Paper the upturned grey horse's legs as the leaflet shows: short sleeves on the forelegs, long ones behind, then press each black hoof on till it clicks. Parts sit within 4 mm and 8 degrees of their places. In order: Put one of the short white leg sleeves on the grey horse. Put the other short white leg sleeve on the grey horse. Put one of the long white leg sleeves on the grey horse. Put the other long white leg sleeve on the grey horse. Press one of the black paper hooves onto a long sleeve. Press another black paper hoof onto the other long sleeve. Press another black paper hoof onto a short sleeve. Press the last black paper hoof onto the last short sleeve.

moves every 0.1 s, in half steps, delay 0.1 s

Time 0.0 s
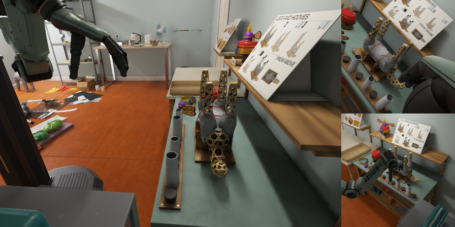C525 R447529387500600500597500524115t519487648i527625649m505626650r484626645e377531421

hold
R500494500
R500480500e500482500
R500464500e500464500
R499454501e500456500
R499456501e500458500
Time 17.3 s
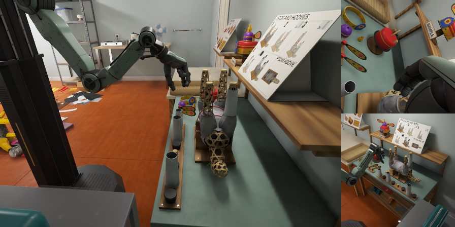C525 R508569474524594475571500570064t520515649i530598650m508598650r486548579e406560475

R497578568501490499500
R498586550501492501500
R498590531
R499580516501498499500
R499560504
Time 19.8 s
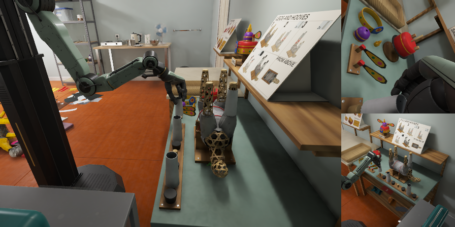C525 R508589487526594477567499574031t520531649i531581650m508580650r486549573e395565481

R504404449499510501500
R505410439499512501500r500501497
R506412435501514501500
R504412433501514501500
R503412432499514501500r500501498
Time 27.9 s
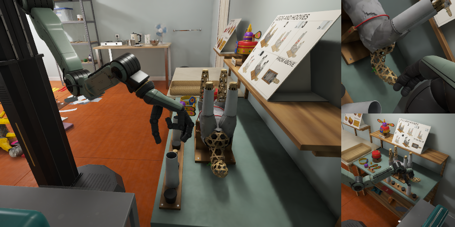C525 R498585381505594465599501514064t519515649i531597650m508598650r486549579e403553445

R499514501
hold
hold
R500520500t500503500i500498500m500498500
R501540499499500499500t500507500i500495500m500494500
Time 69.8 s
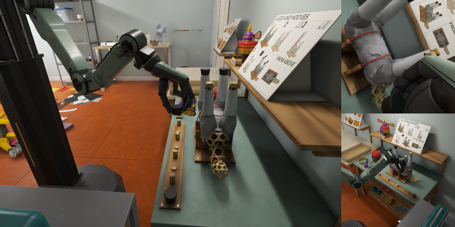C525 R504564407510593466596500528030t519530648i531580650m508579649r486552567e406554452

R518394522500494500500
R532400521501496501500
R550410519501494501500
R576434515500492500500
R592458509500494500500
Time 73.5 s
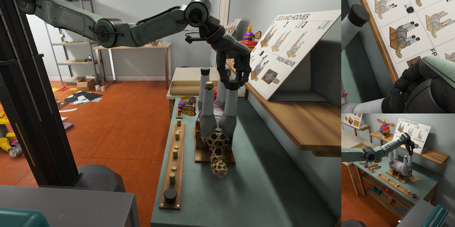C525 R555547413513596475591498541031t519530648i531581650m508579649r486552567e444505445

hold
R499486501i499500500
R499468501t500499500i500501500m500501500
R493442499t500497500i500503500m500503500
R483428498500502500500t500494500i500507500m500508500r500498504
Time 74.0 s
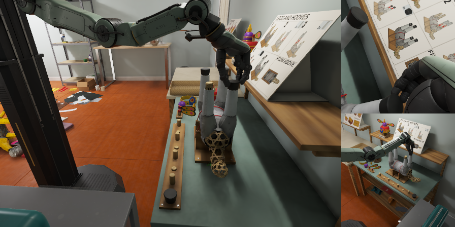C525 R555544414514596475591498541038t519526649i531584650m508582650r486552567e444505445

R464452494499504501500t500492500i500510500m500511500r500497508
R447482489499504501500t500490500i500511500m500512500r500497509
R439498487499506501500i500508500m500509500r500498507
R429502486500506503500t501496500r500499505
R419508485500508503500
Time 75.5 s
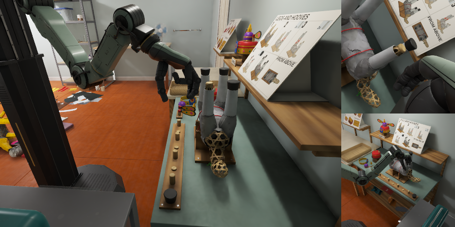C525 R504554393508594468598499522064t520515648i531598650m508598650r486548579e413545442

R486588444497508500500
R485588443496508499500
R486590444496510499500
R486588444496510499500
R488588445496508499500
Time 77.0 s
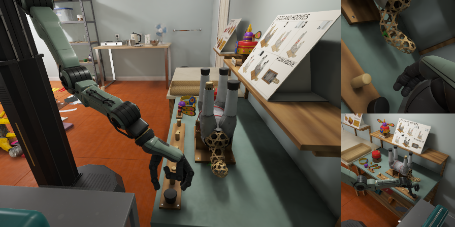C525 R497615363502593463600499505064t520515648i531598650m508598650r486548579e404548437

R500518500t500505500i500497500m500496500
R499536499t500508500i500493500m500493500
R499538499499498501500t500510500i500490500m500490500
R500530500t500511500i500489500m500490500
R500526500t500510500i500489500m500489500
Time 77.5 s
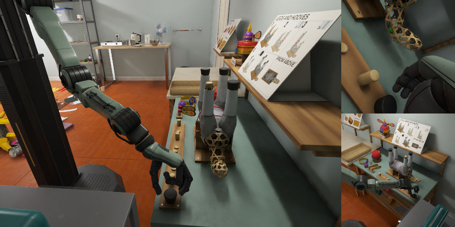C525 R496622363502593463600500506051t520522649i531592650m508591650r486548579e405547436

R499522501t500509500i500493500m500493500
R499514501t500498500i499498500m500499500
Rt501509498i499495498m500496498r500500499
Rt502520494i498490497m500491496r500500497
Rt503529491i498486496m500487495r500500496
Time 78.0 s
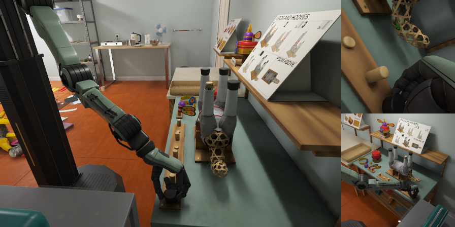C525 R496626363502593462600500506035t520529648i531582650m508582650r486548579e406545435

R500494500t502520494i499490497m500491497
R500470500t501518495i499488497m500490497r500500497
R500442500t501518496r500500497
R500418503t501520495r500501497
R502404507t502523494i498487497m499489497r500501497
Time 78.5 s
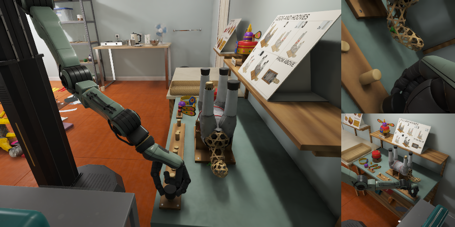C525 R496620363503593462600500506032t520531648i531581650m508581649r486548574e404548437

R505400515501498501500t503527492i498486497m499488496r500501497
R508400524501496501500t503528491i498485496m499487495r500501497
R510404536501494501500r500501497
R512408546501494501500m500488496r500501498
R513410550500492500500
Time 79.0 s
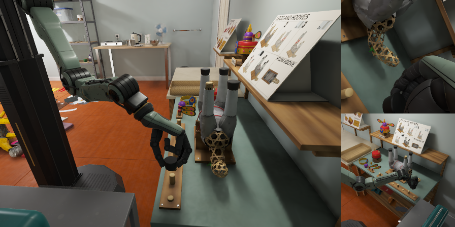C525 R498593369504593463600500509031t519531648i531581650m507581649r486550569e403550440

R515412552500492500500t503527492r500502499
R515414552501492501500
R516412553501492501500
R515412555501492501500
R515412555501490501500
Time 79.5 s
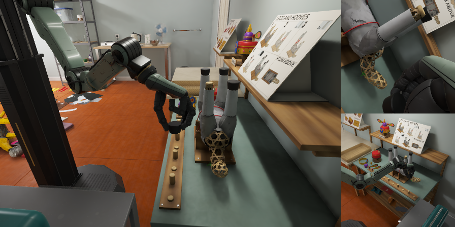C525 R502569383507593463599499516031t519531648i531581650m508581649r486552567e407550443

R515410555501490501500
R515412555501492501500
R523414554501492501500
R535422557501490501500
R553436557500488500500
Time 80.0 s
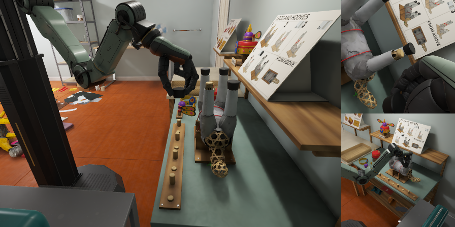C525 R506545398510593464597500525031t519531648i531581650m508581649r486552567e416543444

R569454555500486500500
R580472552501486501500
R583488546500488500500
R575496537501490499500
R558498526501492499500
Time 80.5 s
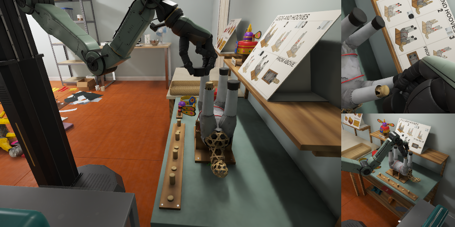C525 R525534413513593465593501536031t519531648i531581650m508581649r486552567e430531447

R530498514
hold
hold
hold
hold
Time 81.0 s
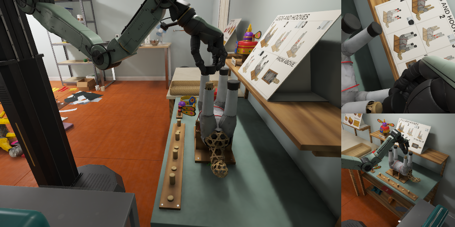C525 R533534416514593466592500539031t519531648i531581650m508581649r486552567e434527449

hold
R501516496506500500500
R503532494513500501500
R503534494514500502500
R501528496
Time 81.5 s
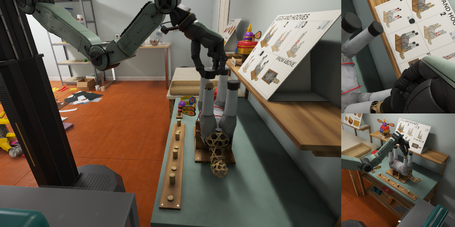C525 R533539416514595472592498539031t519531648i531581650m508581649r486552567e433527448

R500526497503500500500
R499526501
R499524501
R500526500
R501526499
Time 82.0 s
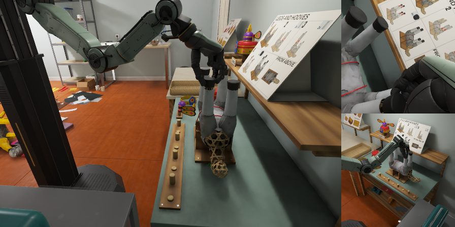C525 R533546416513596474592498539031t519531648i532581650m508581649r486552567e431529447

R500522500
R500518500
R501516499t505527491m500487495
R501504499
R501492499
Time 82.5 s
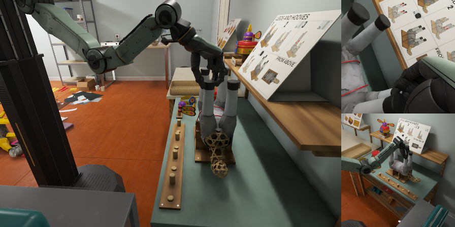C525 R533548416514596474592497539031t519531648i532581650m508581649r486552567e430531448

R500492500
R500492500
hold
hold
R500494500t502514497i498492498m500494498
R500496500t499500500i500499500m500499500
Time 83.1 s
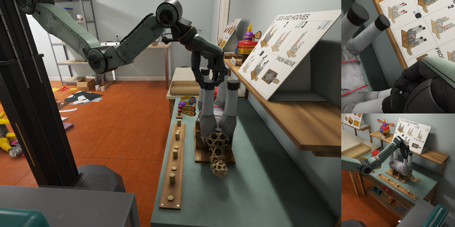C525 R533547415513596474592498539031t520531648i532581650m508581649r486552567e431530447

R499498501t499500500i500501500m500501500
Rt500500499
R500484500t500500499i500501500m500501500
R499464501i500501500
R496438502t500497500i500505499m500505499r500500501
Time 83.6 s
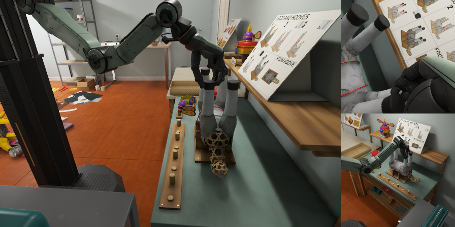C525 R533546415513596474592498539037t520527648i532584650m508583650r486552567e431530447

R489424503t499493500i499509499m500508499r500498505
R466426504t499489501i499511500m500511500r500499506
R444438505t499489501i499510501m500511501r500499506
R435458506t500493501r500499506
R441476502r500498505
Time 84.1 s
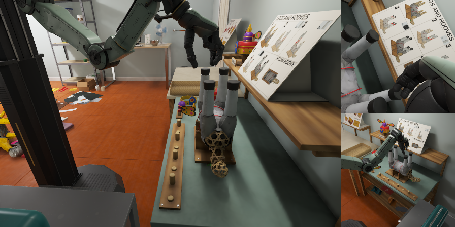C525 R526528416514595474592497539058t519518648i531595650m508594650r486551573e432526445

R466492501r500498505
R489500500
hold
hold
hold
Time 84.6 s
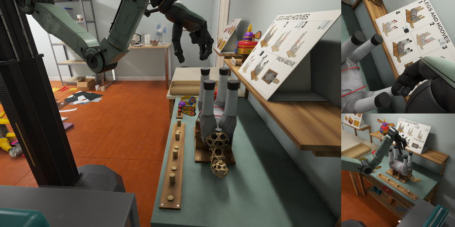C525 R518524417514596474592497539065t520514649i531598650m508598650r486548580e430529444

hold
hold
hold
hold
hold
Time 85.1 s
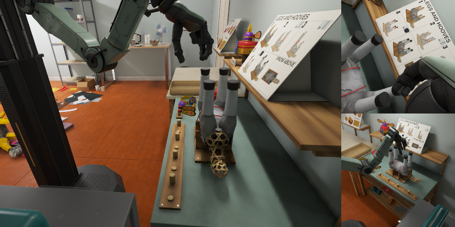C525 R518524417513596474592498539065t520514649i531598650m508598650r486548580e430529444

hold
hold
hold
hold
hold
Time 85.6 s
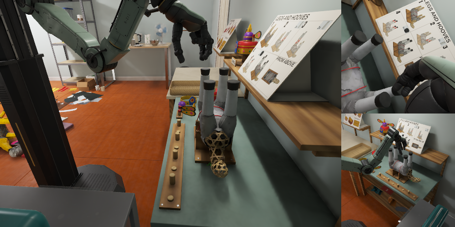C525 R518524417513596474592498539065t520514649i531598650m508598650r486548580e430529444

done
